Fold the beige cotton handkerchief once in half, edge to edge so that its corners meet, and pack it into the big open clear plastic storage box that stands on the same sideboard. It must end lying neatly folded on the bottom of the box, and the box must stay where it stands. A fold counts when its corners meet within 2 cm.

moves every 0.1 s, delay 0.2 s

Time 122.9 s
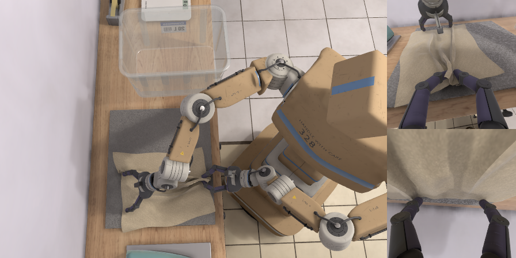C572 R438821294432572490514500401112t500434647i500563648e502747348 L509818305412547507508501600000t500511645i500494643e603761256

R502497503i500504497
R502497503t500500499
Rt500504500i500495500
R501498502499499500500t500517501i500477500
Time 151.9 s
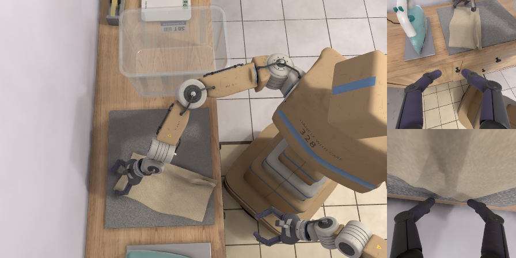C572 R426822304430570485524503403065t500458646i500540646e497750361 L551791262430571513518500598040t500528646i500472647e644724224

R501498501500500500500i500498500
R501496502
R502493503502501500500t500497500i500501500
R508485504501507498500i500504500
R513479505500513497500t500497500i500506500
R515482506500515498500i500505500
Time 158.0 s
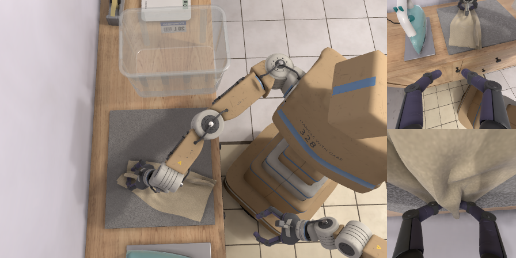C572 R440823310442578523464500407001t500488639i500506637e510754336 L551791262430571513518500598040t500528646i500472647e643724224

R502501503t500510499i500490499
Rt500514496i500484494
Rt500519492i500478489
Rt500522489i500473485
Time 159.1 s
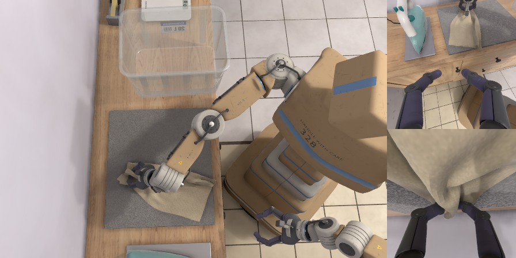C572 R440823310442578523463500407000t500492643i500508642e510754336 L552791262430571513518500598040t500528646i500472647e643724224

hold
R501502502
hold
R501503502
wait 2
R501502502
hold
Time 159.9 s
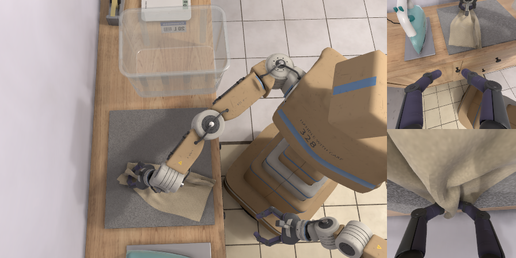C572 R440823310442578523463500407000t500491643i500508642e510754336 L551791262430571513518500598040t500528646i500472647e643724224

hold
R501496502
R501493502
R501485503
R502477503500500501500t500521488i500472484
R504472503500499504500t500516493i500480491
R506471504501497507500t500510496i500487495e494479511
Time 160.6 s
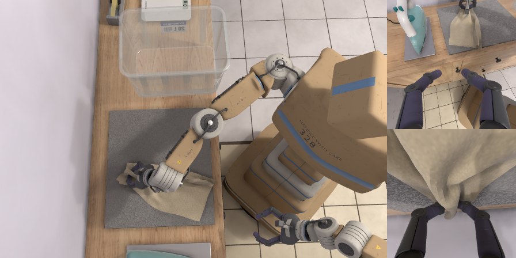C572 R440818310441578523464500407000t500491643i500508642e509751338 L551791262430571513518500598040t500528646i500472647e644723224

R507473506503496509500e497475510
R507476509504497510500t500512495i500486494e501475506
R506482508504497509500e503482501
R505489506503498506500e503491498
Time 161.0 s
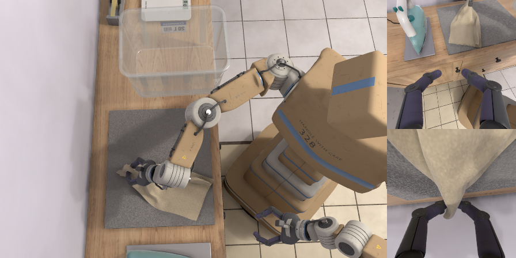C572 R441807312433571522468499405001t500491644i500509643e506740343 L551791262430571513518500598040t500528646i500472647e644723224

R503494503501499503500i500485493e502497497
Rt500512494
hold
hold
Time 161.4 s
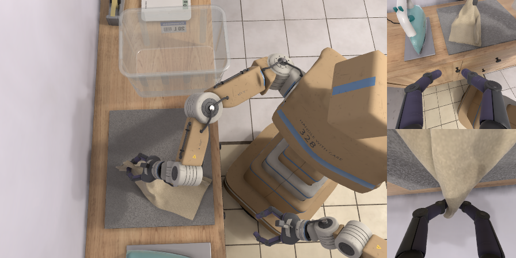C572 R442803314427564522471499404001t500492645i500509643e507736344 L551791262430571513518500598040t500528646i500472647e643723224

hold
hold
R502499500
hold
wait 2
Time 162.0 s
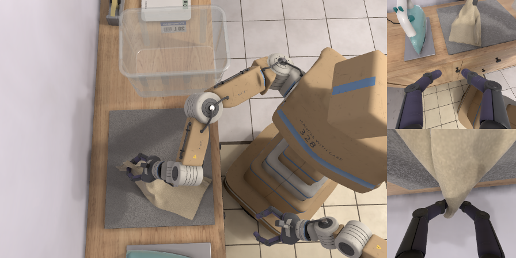C572 R443804313427564522471499404001t500492645i500509643e507736344 L551791262430571513518500598040t500528646i500472647e643723224

hold
R501497501 L501498501
R501495501 L501495501
R501491501e502496497 L501491501e499500498
R502486501e502492496 L501487500e499498496
R502482500e503488497 L501483500e499493497
R502481501e503486497 L502481500e500490498
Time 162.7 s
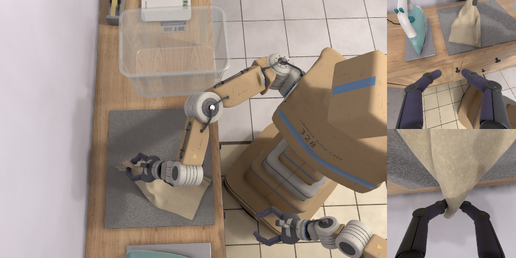C572 R442801313427564522471499404001t500492645i500509643e507734344 L551788262430571513518500598040t500528646i500472647e644722223

R501477501e503484497 L502478501e500487499
R501473501e503481498 L501474501e500484500
R502474501e503482498 L501474501e500484500
R502480501e502486497 L501480500e499487499
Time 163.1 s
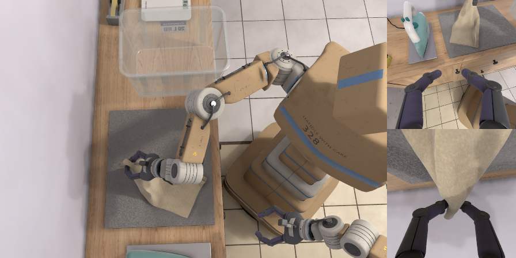C572 R442792313427564522471499404001t500492645i500509643e508725344 L551780262430571513518500598040t500528646i500472647e644716223

R501479501e502484497 L501479500e499486499
R502478501e503482497 L501477501e499484500
R502478501e503483497 L501478501e499484500
R502480501e502485497 L501481501e499485500
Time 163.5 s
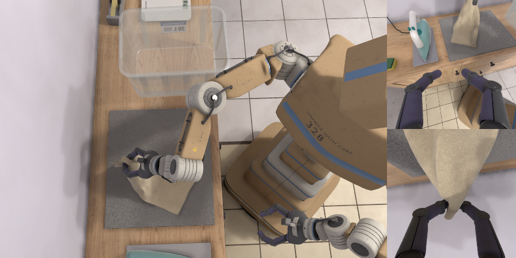C572 R442782313427564522471499404001t500492645i500509643e508717344 L551769262430571513518500598040t500528646i500472647e644709223

R501479501e502484497 L501480500e499485500
R501479501e502484497 L501479500e499485499
R502478501e502483497 L502478501e499484499
R502476501e502481497 L502476501e499482500
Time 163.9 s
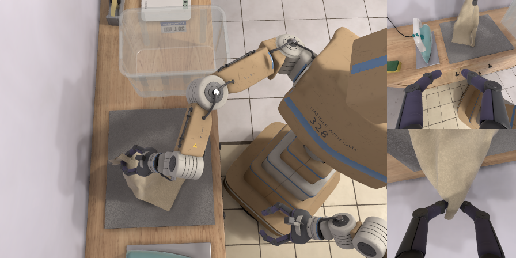C572 R442773313427564522471499404001t500492645i500509643e508709344 L551761262431571513518500598040t500528646i500472647e645702223

R502475501e503480497 L501476501e499481500
R502477501e503481497 L501477500e499482500
R502478501e502483497 L501479500e499484500
R501478501e502484497 L501479500e499484500
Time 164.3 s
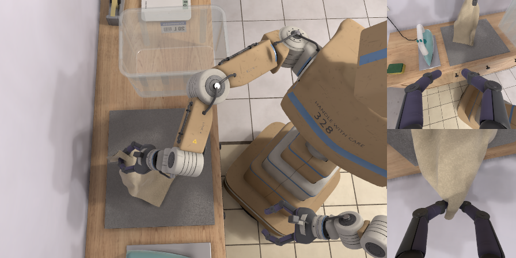C572 R443764313427564522471499404001t500492645i500509643e509700344 L551751262430571513518500598040t500528646i500472647e645693223

R501481501e502485496 L502481501e499485500
R502481501e502485496 L502481501e499485499
R502478501e502483497 L501479501e499484499
R502477502e502482497 L501478501e499483500
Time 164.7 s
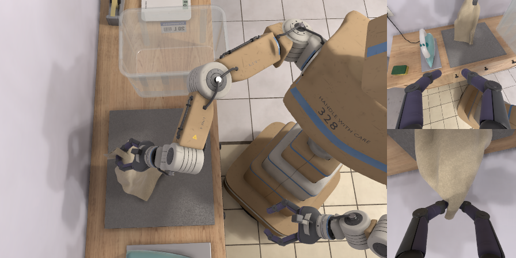C572 R442757313427564522471499404001t500492645i500509643e509692344 L551744262430571513518500598040t500528646i500472647e645686223

R502481502e502485497 L502481501e499486500
R502482501e502486496 L502481501e499487499
R502479501e502484496 L501479500e499485499
R502479501e502483496 L501479500e499484500
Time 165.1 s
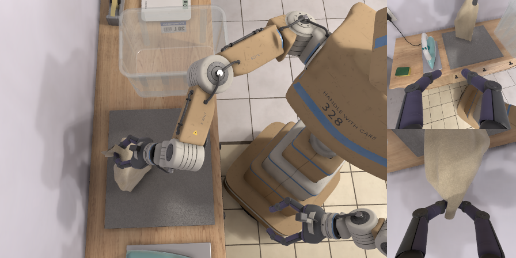C572 R442749313427564522471499404001t500492645i500509643e509684344 L551736262430571513518500598040t500528646i500472647e645679222

R502481502e502485496 L502482501e499486500
R502483501e502487496 L502484501e498488499
R502481501e502485496 L501481501e498486499
R502480501e502484496 L501480501e498484500
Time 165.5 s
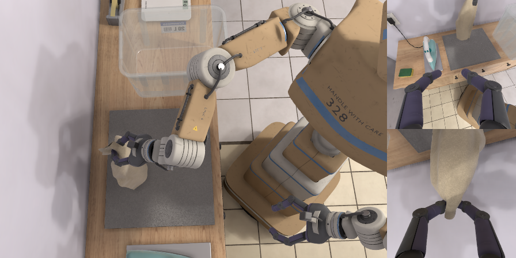C572 R442740313427564522471499404001t500492645i500509643e509677344 L551727262430571513518500598040t500528646i500472647e645672222

R502480501e502485497 L502481501e499485500
R502481502e502486497 L502482501e499487499
R502483502e501487496 L501483501e498488499
R502480501e502484496 L501480501e498486499
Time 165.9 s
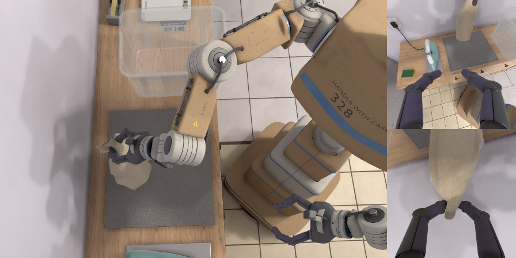C572 R442733313427564522471499404001t500492645i500509643e509669344 L551720262430571513518500598040t500528646i500472647e645665222

R502478501e502483496 L501478500e499485499
R502479501e502484496 L502480500e499486499
R502484502e502487496 L502485501e498489499
R502488502e502489496 L501488501e497492498
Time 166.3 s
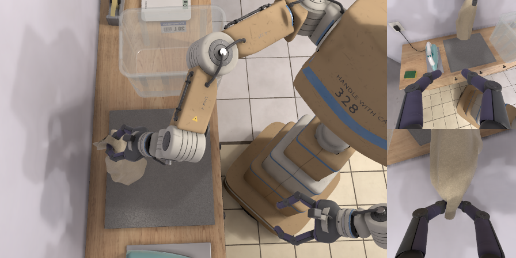C572 R442725313427564522471499404001t500492645i500509643e509661344 L551712262430571513518500598040t500528646i500472647e644658222

R502492501 L501492501e498497499
R502495501500500500500 Le499501499
L502498501
hold
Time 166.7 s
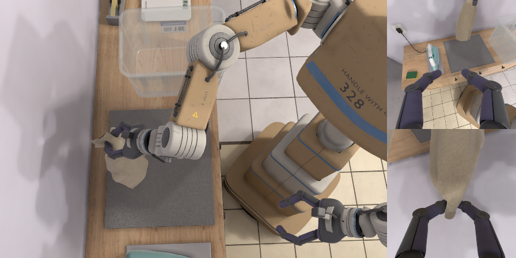C572 R442721313427564522471499404001t500492645i500509643e509657344 L551709262430571513518500598040t500528646i500472647e644656222

hold
hold
hold
hold
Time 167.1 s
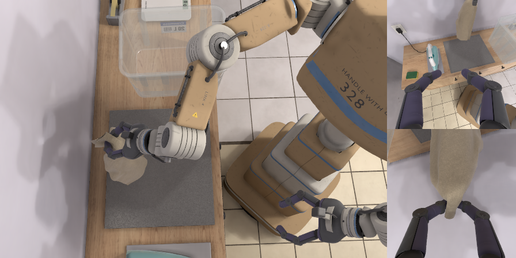C572 R442721313427564522471499404001t500492645i500509643e509657344 L551709262430571513518500598040t500528646i500472647e644656222

hold
hold
hold
hold
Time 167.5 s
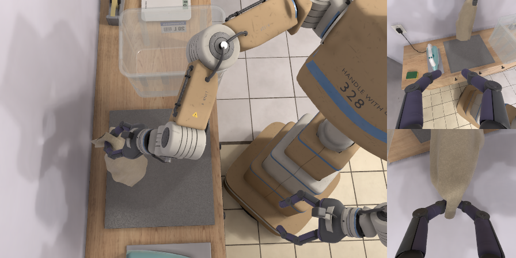C572 R442721313427564522471499404001t500492645i500509643e509657344 L551708262430571513518500598040t500528646i500472647e644656222

hold
hold
hold
hold
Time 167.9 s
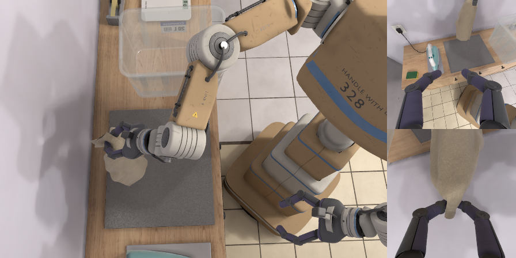C572 R442721313427564522471499404001t500492645i500509643e509657344 L551708262430571513518500598040t500528646i500472647e644656222

R500493506500498501500
R498487513499495502500e492486518
R495480523499491503500e486478537
R493474531499488504500e483478553
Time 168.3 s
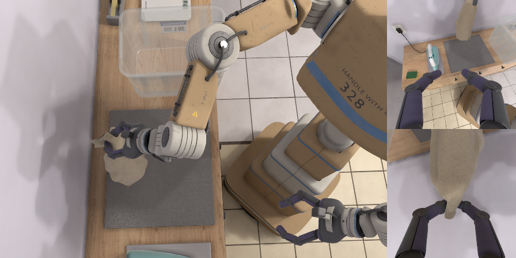C572 R442720314426564520473499404001t500492645i500509643e507654348 L551709262430571513518500598040t500528646i500472647e644656222

R493470536498486505500e485480564
R493469540498485505500
R495470542498486505500
R498471542498487505500
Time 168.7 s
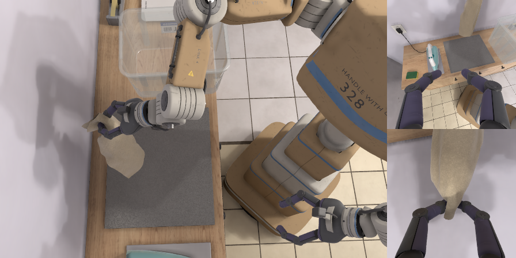C572 R438707329419558502494495400001t500492645i500509644e501645376 L551708262430571513518500598040t500528646i500472647e644656221

R500473543498489506500
R501475543498490506500t500514493i500482492
R503476544498491506500t500517491i500478489
R506477546498492506500t500520489i500474485
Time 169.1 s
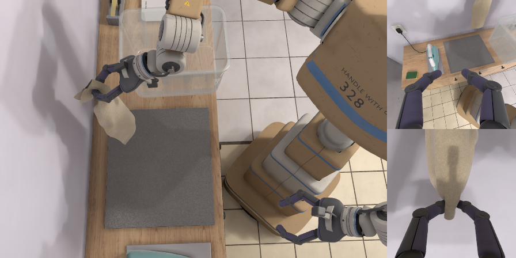C572 R436696347415551485512492401001t500492645i500509644e504651410 L551708263430571513518500598040t500528646i500472647e644656221

R509479547498493505500t500523487i500470482
R510482546498493505500t500525484i500466478
R512485546499494504500t500528482i500463474e530548530
R514488547499496503500e532535526
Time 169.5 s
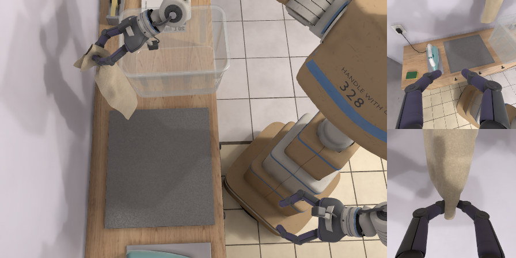C572 R438688364414545475523490403000t500492645i500509644e515673433 L551708263430571513518500598040t500528646i500472647e644656221

R515492548e532523523
R516495548501500500500e530513519
R516497548502501497500e529502519
R517498547502502495500e526493517 L502499500
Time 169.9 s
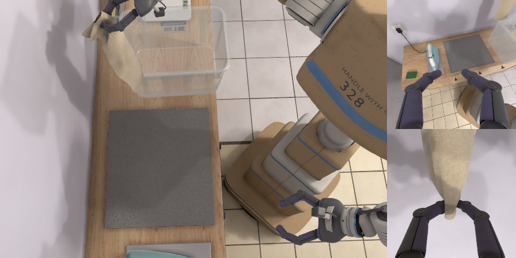C572 R444684384414541470529489405000t500492645i500509644e529685443 L551708262430571513518500598040t500528646i500472647e644656221

R518498546503503493500e524486516
R520497545503503491500e522479514
R524497543504503489500e524473514
R529499539504504488500e529467514
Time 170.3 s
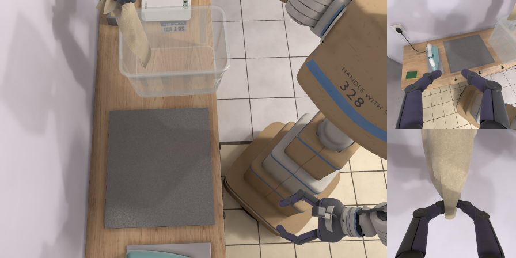C572 R452684407418551474525491404000t500492645i500509644e540680450 L551708262430571513518500598040t500528646i500472647e644657221

R532507530505505487500e530467512
R536517524505505485500t500526484i500465477e532466508
R536525515505505485500t500521488i500472484e531468505
R535530509505504485500t500518490i500475487e527470502
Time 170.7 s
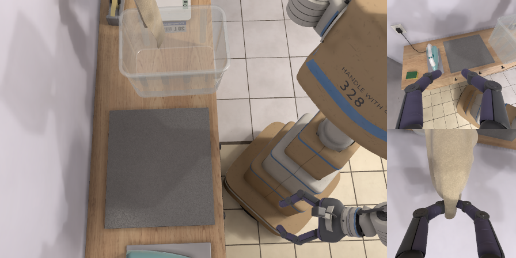C572 R463687420427565482518493402000t500492645i500509644e554667455 L551709262430571513518500598040t500528646i500472647e644657221

R534534503504504485500t500521488i500472484e522468498
R533535500504504486500t500524486i500468480e517469496
R531533497504504487500t500527483i500465476e506479496
R527530495503503488500t500528482i500463475
